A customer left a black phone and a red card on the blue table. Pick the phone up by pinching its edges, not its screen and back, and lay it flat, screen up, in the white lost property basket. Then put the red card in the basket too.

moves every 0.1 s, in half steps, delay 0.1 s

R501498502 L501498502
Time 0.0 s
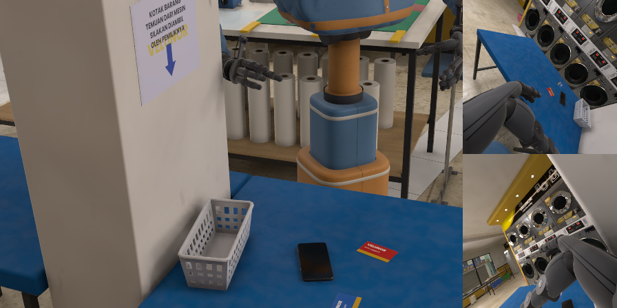C525 R516647676584519450460459418096t517487622i529606624m506607625r482607621e472605777 L630658709408534478465458583096t517513622i529394624m506393625r482393621e670620817

Rt500499499i500502499
Rt500492497i501509496m500505498r500502499
Rt500485493i502517490m500514492r499509495
Rt500479487i502521485m500517488r498516490
R500498500t500483488i502516488m500516488r498517488
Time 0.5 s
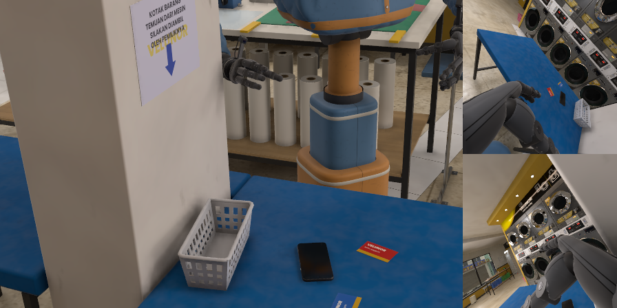C525 R516647676584519450460459418096t517481619i530612621m506612622r482609620e472605777 L631658709408534478465458583096t517513622i529394624m506393625r482393621e670620817

Ri501510490
Rt500496495i501505494m500508493r499507494
Rr499506495
Rt502499499i500499500m500501499r500503498
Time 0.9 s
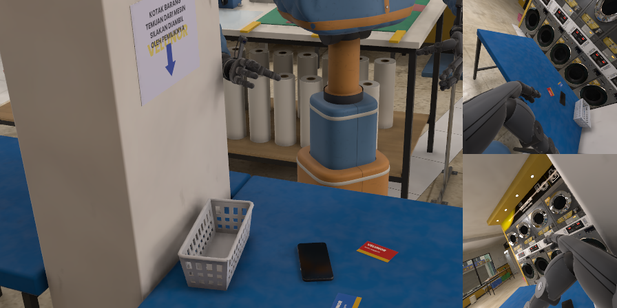C525 R516647676584519450460459418096t517464607i532629608m506628610r480626608e472605777 L631658709408534478465458583096t517513622i529394624m506393625r482393621e670620817

Rt515505505i499496504m500496505r500496505
Rt516513510m500493505r500496505
Rt516515510i499489506m500490505r500496505
Rt516513506i499489506m500493505
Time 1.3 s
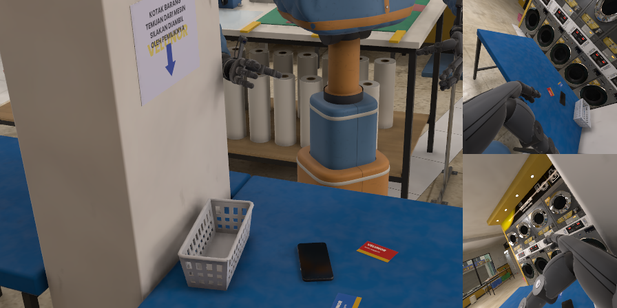C525 R516647676584519450460459418096t528468611i531626610m506627612r480626610e472605777 L631658709408534478465458583096t517513622i529394624m506393625r482393621e670620817

Rt515508502i499488506m500488504r500500501
Rt515505500i499488505m500488504r500502500
Rt514503498i499488504m500487503
Rt514503497i499488503m500487502r500503499
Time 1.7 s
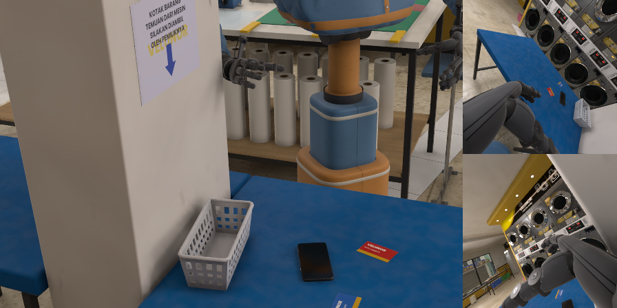C525 R516647676584519450460459418096t546481617i530612617m506614617r480626611e472605777 L631658709408534478465458583096t517513622i529394624m506393625r482393621e670620817

Rt514502496i499487503m500487502r500503499
Rt514502495i499487502m500487501r500503498
Rt513502494i499487501m500488500r500502499
Rt513502494i499487501m500488500
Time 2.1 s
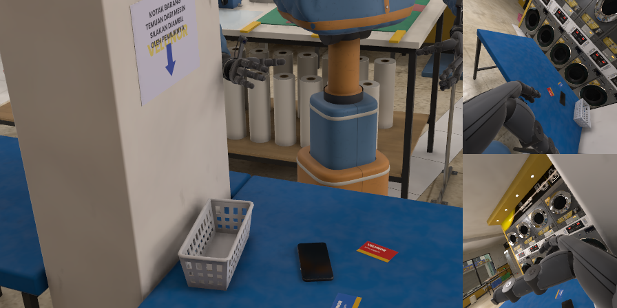C525 R516647676584519450460459418096t564485613i528596621m506598619r480630610e472605777 L631658709408534478465458583096t517513622i529394624m506393625r482393621e670620817

Rt513502493i499488500m500488499
Rt512502493i499488499m500488498
Rt512503492i499488498m500488497
R501496502t512503492i499488498m500489497
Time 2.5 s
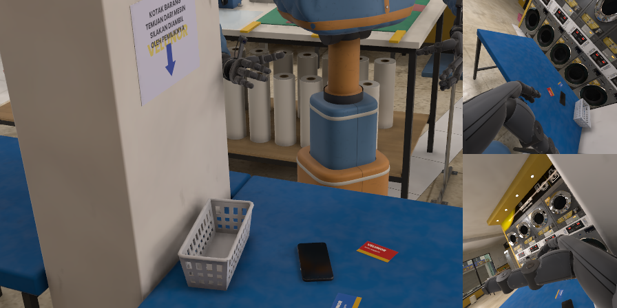C525 R516647676584519450460459418078t580487605i527581621m506583618r480631609e472605777 L631658709408534478465458583096t517513622i529394624m506393625r482393621e670620817

Rt511503491i499488497m500489496
Rt511503491i499489497m500489496
Rt510504491i499489496m500490495
R501498502t509504492i499489496m500490495
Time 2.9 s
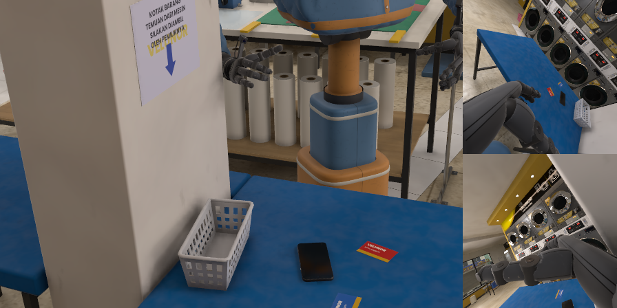C525 R516647676584519450460459418060t594491594i525566617m506569614r480631609e472605778 L631658709408534478465458583096t517513622i529394624m506393625r482393621e670620817

R506498499499500503500i499489495m500491494
R525502483502496511500i499490494m500491494
R546506467502494520500t501500499i499490494m500492493
R561508453503492526500i499491493m500492493
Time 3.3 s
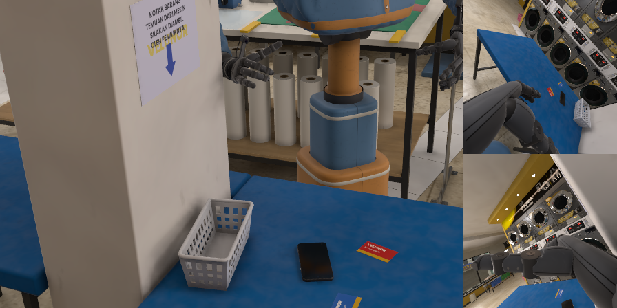C525 R518647674584522451463458417044t602495586i524553612m506557607r480631609e472606777 L631658709408534478465458583096t517513622i529394624m506393625r482393621e670620817

R571510447503490529500i499491493m500493493
R576510444503490533500i499492493m500493493
R578510443504490535500i499492492m500494492
R578510443506490534500i500493492m500494492
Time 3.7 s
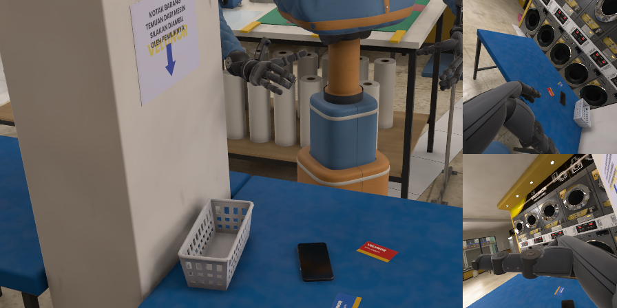C525 R533651663581540457478453415034t603494586i524541603m506548598r480631609e474611767 L631658709408534478465458583096t517513622i529394624m506393625r482393621e670620817

R576510444505490532500i500493492m500495492
R571510447504490530500i500494491m500495492
R562508455503492526500i500495492m500496492
R534502476502494515500i500497494m500496492
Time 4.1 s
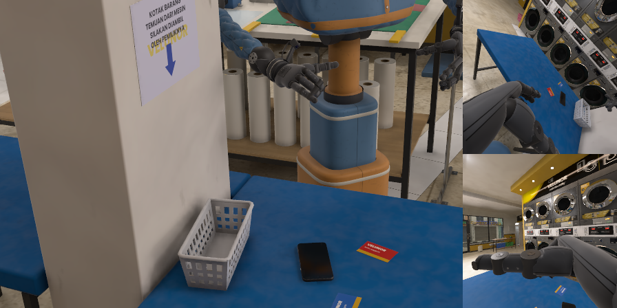C525 R550654651571560464496452412026t603494586i523533593m506541588r480631609e478616752 L631658709408534478465458583096t517513622i529394624m506393625r482393621e670620817

Ri500499495m500497492
R499498505i500500496m500497492
Ri500501496m500498492
Ri500501496m500498492
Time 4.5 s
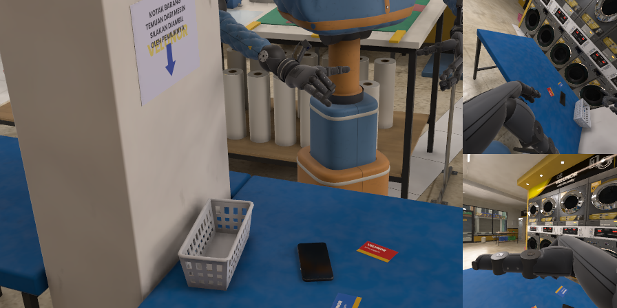C525 R554655648568565467502453412022t603494586i523530585m506537578r480631609e478617746 L631658709408534478465458583096t517513622i529394624m506393625r482393621e670620817

Rm500500493
R499498498498502501500i500501496m500501495
R495496491498502504500m500502497
R487496477494504510500i500501496m500502497
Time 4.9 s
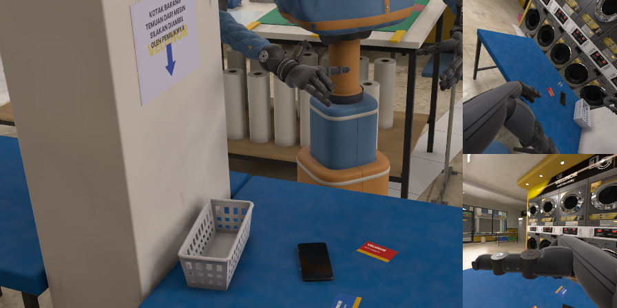C525 R554655648568565466501453412023t603494586i523531581m506536569r480631609e479617746 L631658709408534478465458583096t517513622i529394624m506393625r482393621e670620817

R479494459491508517500i500501496m500503497
R471492445487512521500i500501497
R461492432484514528500i500502497m500502498
R451488422485516534500i500502497e530516471
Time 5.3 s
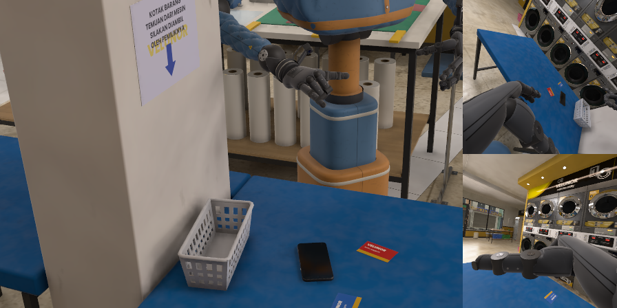C525 R549655639558570458502447415025t603494586i523533576m506539565r480631609e481619743 L631658709408534478465458583096t517513622i529394624m506393625r482393621e670620817

R439484415485520539500i500502497e537516467
R433482412487522542500i500502497e543516462
R426480411491524544500i500502497e547514457
R419480415495524547500i500502497e551512452
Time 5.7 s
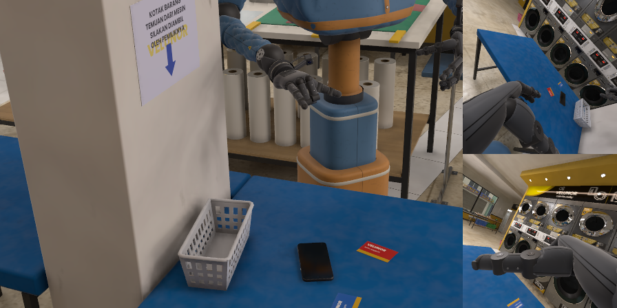C525 R535652619530577444507439421027t603494586i524535572m506540564r480631609e489622736 L631658709408534478465458583096t517513622i529394624m506393625r482393621e670620817

R417480423500524548500i500502497e556510449
R420484433508524546500i500502497e560506444
R425488442513520543500i500502497e564500442
R434492453519516540500i500502497e564494440
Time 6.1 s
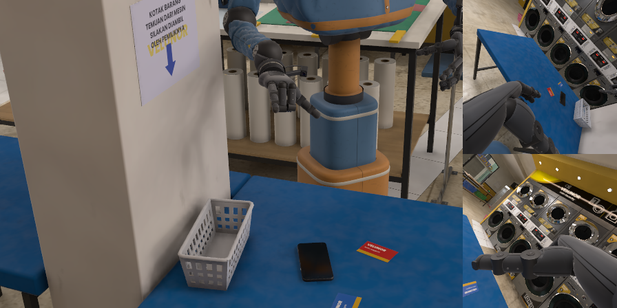C525 R516649601492581442514443419028t603494586i524538569m506540564r480631609e500624724 L631658709408534478465458583096t517513622i529394624m506393625r482393621e670620817

R448498465525512536500i500502498e564490440
R464502474532506532500i500502498e566484439
R481506483535500528500i500502498e565478441
R499508491534492522500e563474445
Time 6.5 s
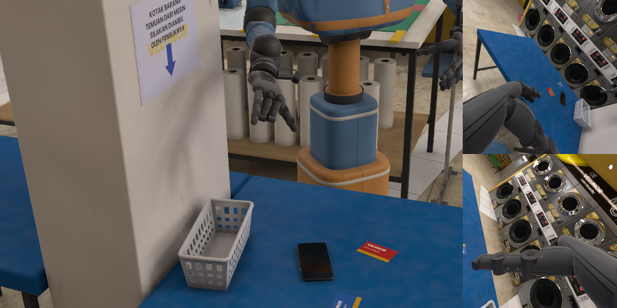C525 R503650593464584460520464409029t603494586i525540565m506540564r480631609e513621711 L631658709408534478465458583096t517513622i529394624m506393625r482393621e670620817

R516510495535486517500e560470447
R530508496535480512500e556466449
R541504499531476510500e552464454
R549502502527472507500e547464461
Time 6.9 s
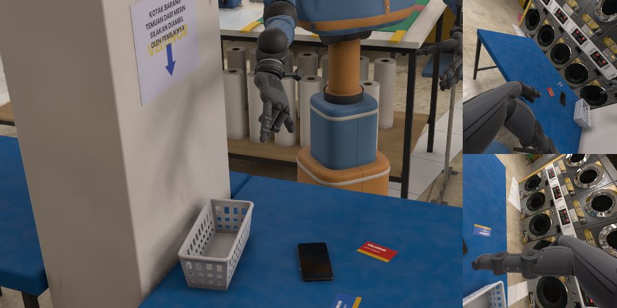C525 R506652591456587478533493406030t603494586i525542564m506540564r480631609e526615700 L631658709408534478465458583096t517513622i529394624m506393625r482393621e670620817

R552498502525472504500e540464465
R553496504522472501500e535466468
R550494503517474502500e530470476
R544492505513478502500e523476480
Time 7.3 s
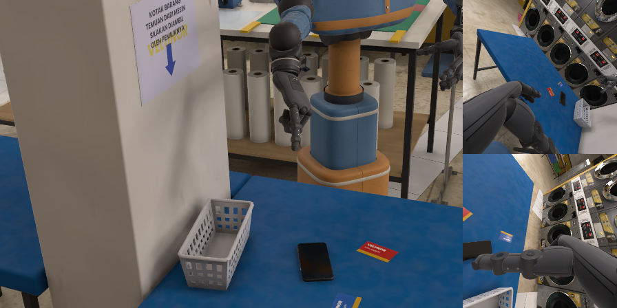C525 R517653592457589485552512415030t603494586i525542564m506540564r480631609e536608693 L631658709408534478465458583096t517513622i529394624m506393625r482393621e670620817

R534492503509482499500e519480485
R525492504506486499500e514484488
R514494504503492498500
R504496502502498499500
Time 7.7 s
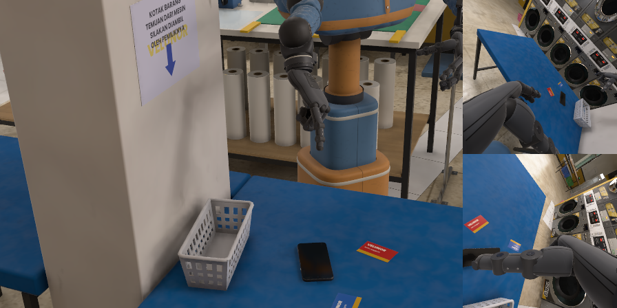C525 R526652592458590486564518425030t603494586i525542564m506540564r480631609e540604690 L631658709408534478465458583096t517513622i529394624m506393625r482393621e670620817

L498498501
hold
hold
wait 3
R498496504
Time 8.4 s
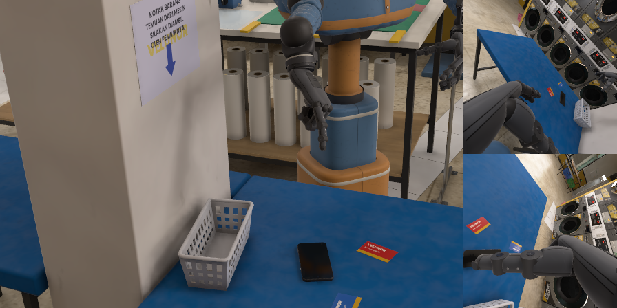C525 R526652592459590486565518426030t603494586i525542564m506540564r480631609e540603689 L631658708408534478465458583096t517513622i529394624m506393625r482393621e670620817

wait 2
R499498503
hold
R499500503 L499500503
R499504503e493510500 L499506503e503508498
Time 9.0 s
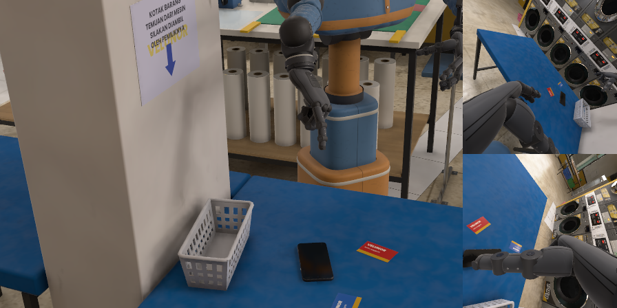C525 R526652592459590486565518426030t603494586i525542564m506540564r480631609e540603689 L631658708408534478465458583096t517513622i529394624m506393625r482393621e670620817

R499514503e488522500 L499514503e508516498
R499522503e487532501 L501522502e508524498
R499530503e487538501 L500530500e507532496
R499538503e487544501 L498538501e505538497
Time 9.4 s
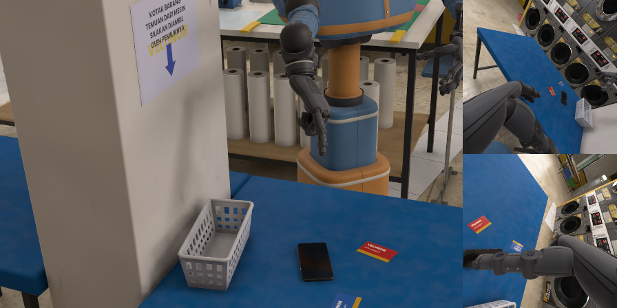C525 R526656592459590486564518426030t603494586i525542564m506540564r480631609e538608690 L631663708408534478465458583096t517513622i529394624m506393625r482393621e671623817

R498544501e487546501 L499544503e505540497
R499548503e488544500 L499548503e505540497
R499546503e490544499 L499546503e504540495
R499540503e492544498 L499540503e503540498
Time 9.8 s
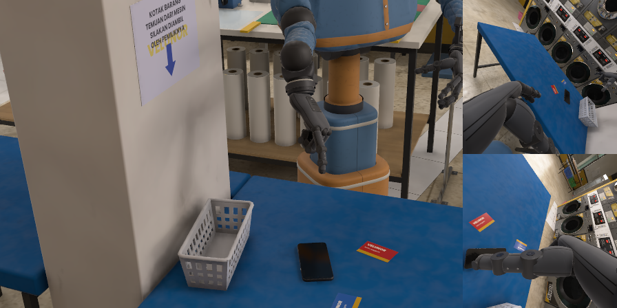C525 R526667592459590487564519426030t603494586i525542564m506540564r480631609e536618690 L631673708408534478465458583096t517513622i529394624m506393625r482393621e672632816

R499536503e493544500 L499538503e503540498
R499536503e493542500 L499538503e503540498
R499538503e494542497 L501540502e505540497
R499538503e495542499 L501538502e505540497
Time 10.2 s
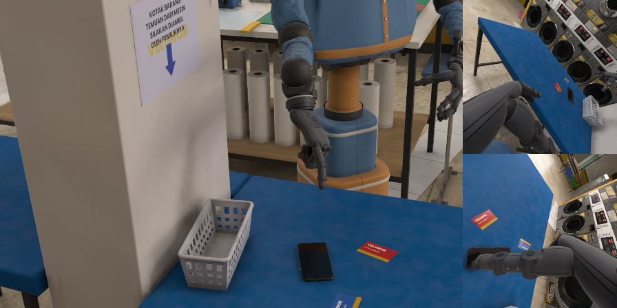C525 R526676592459590487564519426030t603494586i525542564m506540564r480631609e534628690 L631683709408534478465458583096t517513622i529394624m506393625r482393621e673640816

R498538501e495542499 L499538503e503540498
R498536501e494542497 L498536501e503540498
R499540503e495542499 L498540501e502540496
R499538503e495542499 L499538503e502538496
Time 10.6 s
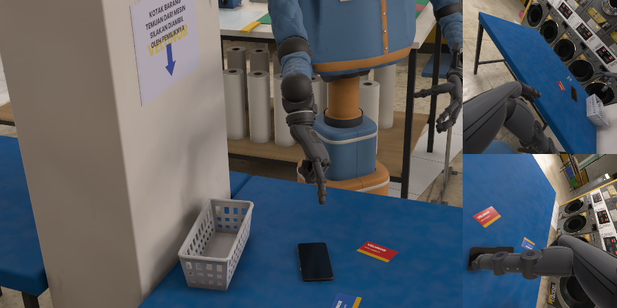C525 R526685592459590486564518426030t603494586i525542564m506540564r480631609e533638690 L631691708408534478465458583096t517513622i529394624m506393625r482393621e673649816

R501536502e495542499 L499536503e503538498
R499538503e495542499 L499538503e503540498
R499538503e496542498 L499538503e502540496
R499534503e496542498 L501536502e503538498
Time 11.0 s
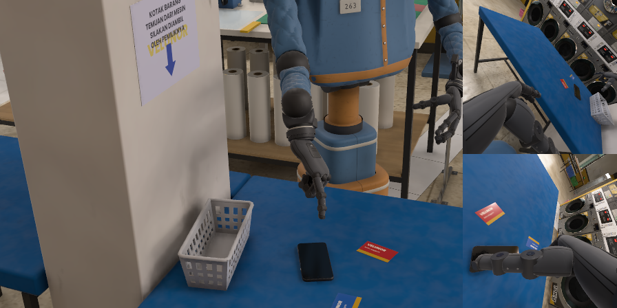C525 R526695592459590487564518426030t603494586i525542564m506540564r480631609e532647691 L631701709408534478465458583096t517513622i529394624m506393625r482393621e674658816

R499534503e494542497 L500536500e505538497
R499538503e494542497 L498538501e504538495
R498536501e495542496 L499536503e503538498
R498536501e494544497 L501538502e503538498
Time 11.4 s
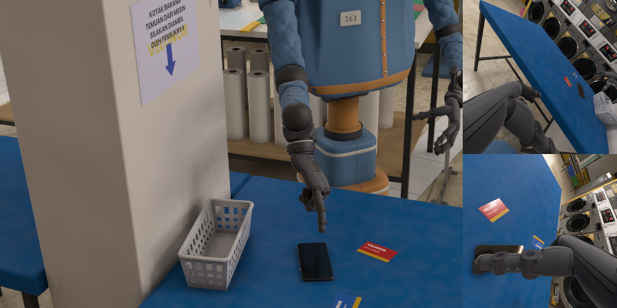C525 R526703592459590487564518426030t603494586i525542564m506540564r480631609e530657691 L630709709408534478465458583096t517513622i529394624m506393625r482393621e675666815

R501536502e494544497 L501538502e505538497
R501536502e495544499 L498536501e505538497
R499538503e494544497 L498536501e505538497
R499538503e492544498 L499536503e505538497
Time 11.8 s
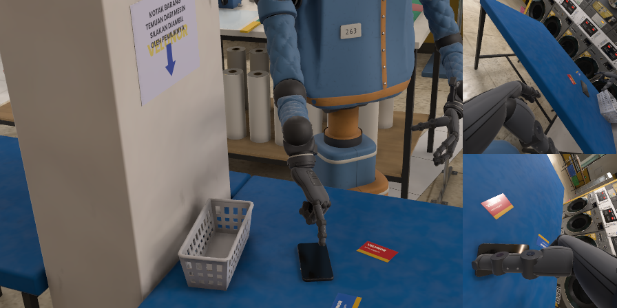C525 R526712592459590486565518426030t603494586i525542564m506540564r480631609e529667690 L630718709408534478465458583096t517513622i529394624m506393625r482393621e676674815

R499536503e492544498 L501538502e505538497
R499532503e491544496 L501536502e505538497
R499526503e491544496 L499528503e506536499
R500516500e491534496 L499518503e506528499
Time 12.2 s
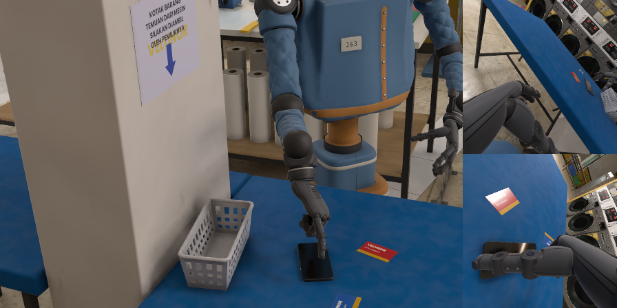C525 R526720592459590487564519426030t603494586i525542564m506540564r480631609e527678690 L631726709408534478465458583096t517513622i529394624m506393625r482393621e677682815

R500508500e488518495 L498508501e507516496
R498500501e489504497
hold
hold
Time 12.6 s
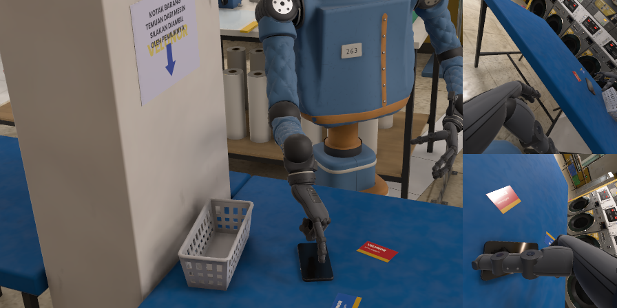C525 R526722592459590486564518426030t603494586i525542564m506540564r480631609e525683690 L630728708408534478465458583096t517513622i529394624m506393625r482393621e678686815

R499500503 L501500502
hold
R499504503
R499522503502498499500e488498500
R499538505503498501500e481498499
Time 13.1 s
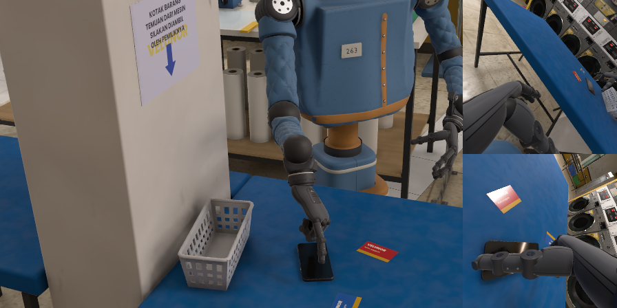C525 R526723592459590486565518426030t603494586i525542564m506540564r480631609e525683690 L631728709408534478465458583096t517513622i529394624m506393625r482393621e678686815

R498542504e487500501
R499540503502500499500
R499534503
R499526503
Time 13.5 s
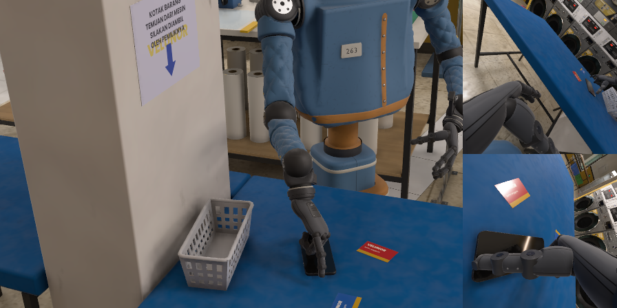C525 R526732593459590488565520427030t603494586i525542564m506540564r480631609e522683690 L631728708408534478465458583096t517513622i529394624m506393625r482393621e678686815

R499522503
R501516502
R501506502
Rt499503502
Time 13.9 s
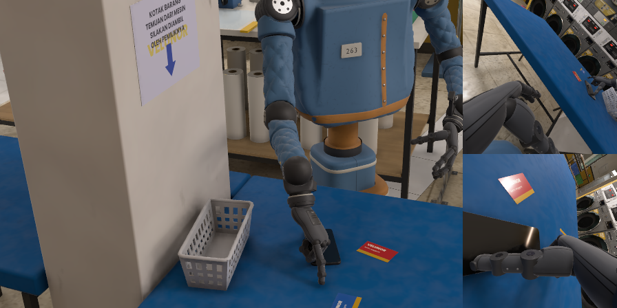C525 R526737593459590488565520427032t603492585i525542564m506540564r480631609e522682690 L631728709408534478465458583096t517513622i529394624m506393625r482393621e678686815

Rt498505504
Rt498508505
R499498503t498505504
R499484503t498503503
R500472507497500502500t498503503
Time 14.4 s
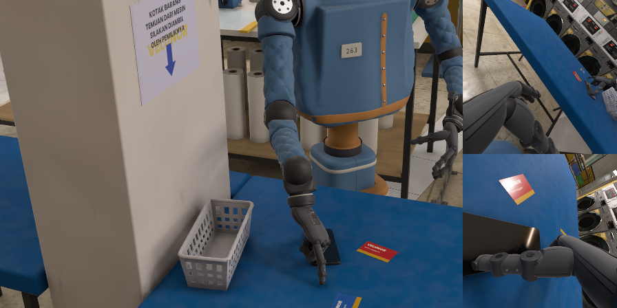C525 R526736593459591489565520427030t602494587i525542564m506540564r480631609e522682690 L631728709408534478465458583096t517513622i529394624m506393625r482393621e678686815

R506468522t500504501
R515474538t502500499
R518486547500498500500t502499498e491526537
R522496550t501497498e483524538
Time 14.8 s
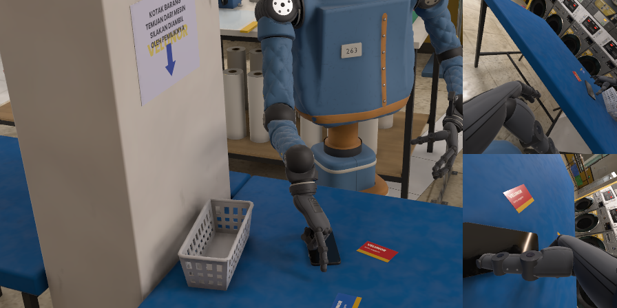C525 R528731598459590487565520427027t602497588i525542564m506540564r480631609e522686694 L631728709408534478465458583096t517513622i529394624m506393625r482393621e678686815

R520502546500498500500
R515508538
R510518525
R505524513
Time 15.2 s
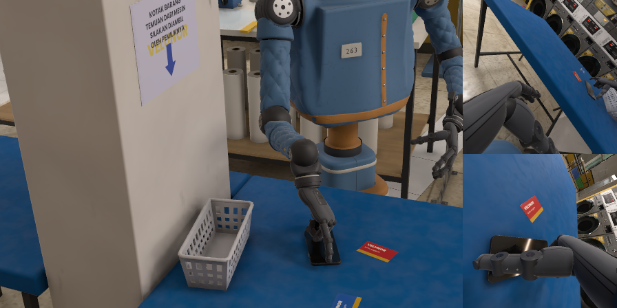C525 R532732607459590487567520428029t602495586i525542564m506540564r480631609e519691703 L631728709408534478465458583096t517513622i529394624m506393625r482393621e678686815

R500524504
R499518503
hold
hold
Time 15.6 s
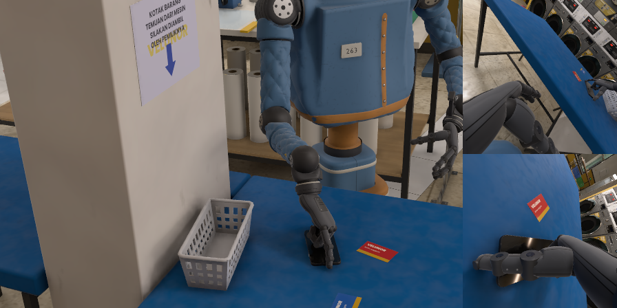C525 R532737608459590487566520428029t602495586i525542564m506540564r480631609e520692704 L631728708408534478465458583096t517513622i529394624m506393625r482393621e678686815

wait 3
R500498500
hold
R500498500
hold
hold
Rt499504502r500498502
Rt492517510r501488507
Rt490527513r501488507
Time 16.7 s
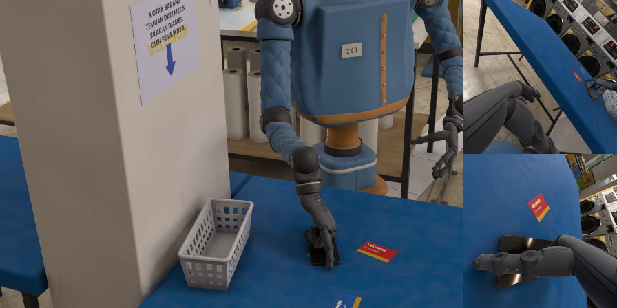C525 R532737608459590487566520428029t602496587i525542564m506540564r480631610e520692704 L631728709408534478465458583096t517513622i529394624m506393625r482393621e678686815

Rt495508507r501488507
Rt495499505r501487506
Rt490511508r501487505
Rt487512510r501489504
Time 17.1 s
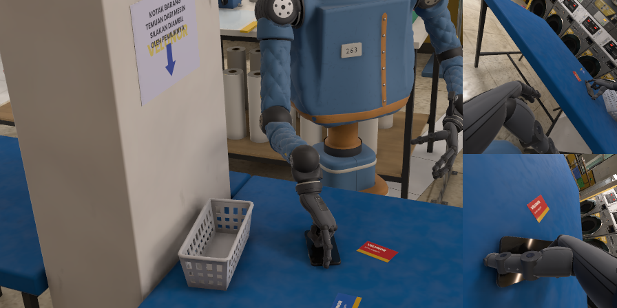C525 R533737608460591487567520428021t598503593i525542564m506540564r481620616e520692704 L631728709408534478465458583096t517513622i529394624m506393625r482393621e678686815

Rt487514510r501492503
hold
Rr501490504
Rt491513508r501488505
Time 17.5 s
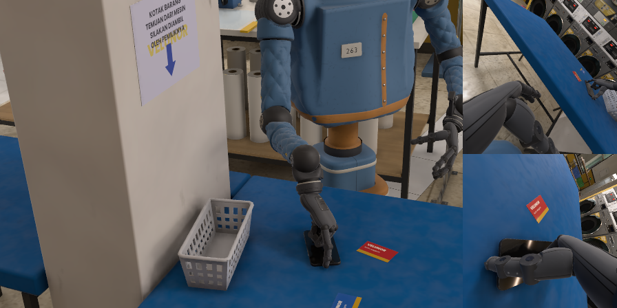C525 R533737608460591488566520428021t594503596i525542564m506540564r481619616e520692704 L631728709408534478465458583096t517513622i529394624m506393625r482393621e678686815

Rt492513506
hold
R494502501 L498498501
R496500500
R496498500
R496496500
R497494502
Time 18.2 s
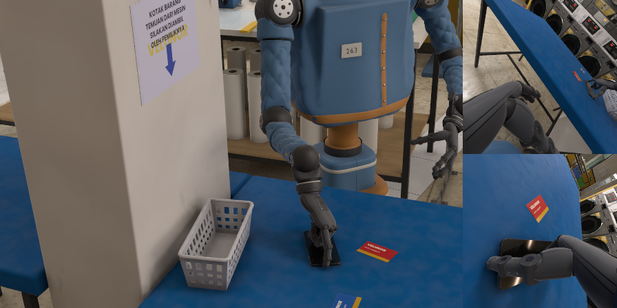C525 R533736608459591488567520428020t593504597i525542564m506540564r481621616e520692704 L631728708408534478465458583096t517513622i529394624m506393625r482393621e678686815

R498494501
R498492501
R501488502
R501482502
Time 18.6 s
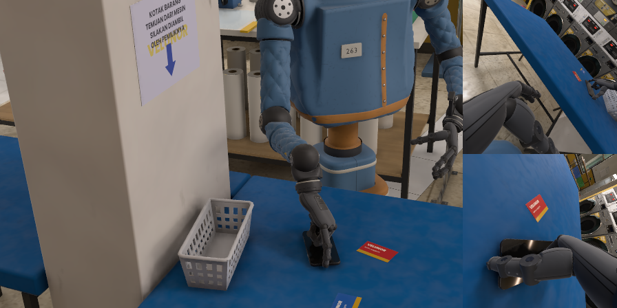C525 R532736608459590487566520428020t593504597i525542564m506540564r481621615e520692704 L631728708408534478465458583096t517513622i529394624m506393625r482393621e678686815

R501476502
R498468501
R501460502
R501454502
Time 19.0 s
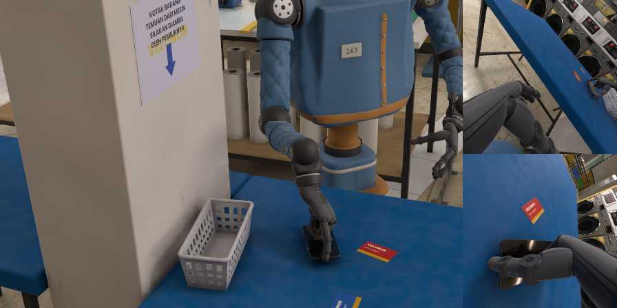C525 R532731608459590487566520428020t593504597i525542564m506540564r481621615e519691704 L631728709408534478465458583096t517513622i529394624m506393625r482393621e678686815

R501448502
R498444501
R498440501
R498442501
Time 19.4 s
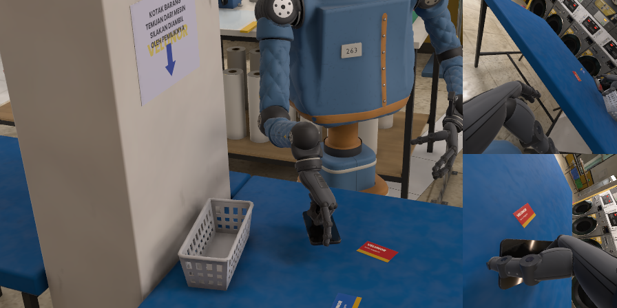C525 R532720608459590487567520428020t593504597i525542564m506540564r481621615e519690702 L631728709408534478465458583096t517513622i529394624m506393625r482393621e678686815

R501446502
R501448502
R501454502
R498472501
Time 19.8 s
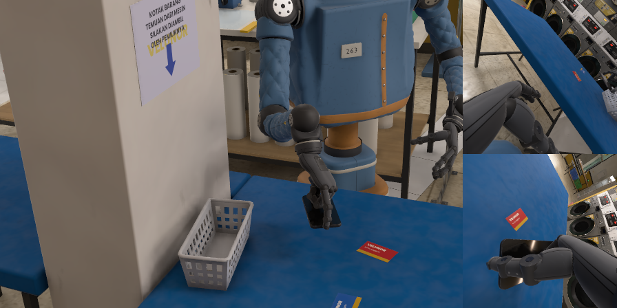C525 R532708608459590487567520428020t593504597i525542564m506540564r481621615e518688698 L631728709408534478465458583096t517513622i529394624m506393625r482393621e678686815

hold
hold
hold
hold
R496494500e510498497
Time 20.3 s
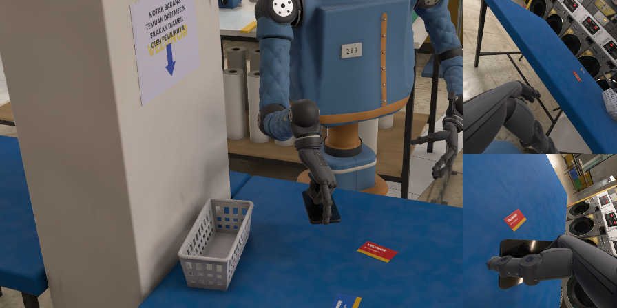C525 R532707608459590487566520428020t593504597i525542564m506540564r481621615e518687697 L631728709408534478465458583096t517513622i529394624m506393625r482393621e678686815

R482488492500502500500e511494491
R460482484500506500500e506488483
R439476475500510500500e504484475
R421470472500512500500e504478470
